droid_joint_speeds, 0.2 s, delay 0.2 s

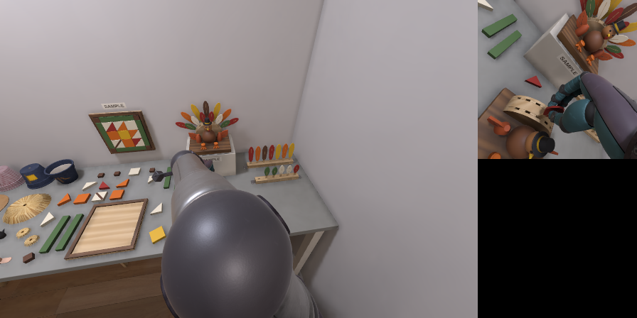R joints -79 19 -66 111 -17 32 37, 505 94 169, -1 -20 -98, 99 -17 2, 0, tips 15 39 124, 24 54 125, 7 53 125, -10 42 56, -22 41 51. Torso joints 546. Base. Head -20 40. Camera 21 126 681, 72 -26 -64, -34 -94 0

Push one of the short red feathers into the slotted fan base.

[0.07, 0.07, 0.06, 0.05, 0.04, -0.11, 0.00, 1.00, 0.000, 0.000, 0.000, 0.000, 0.000, 0.000, 0.000, 0.000, 0.000, 0.000, 0.000, 0.000, 0.000, 0.000, 0.000, 0.000, 0.000, 0.000, 0.00, 0.00, 0.00]
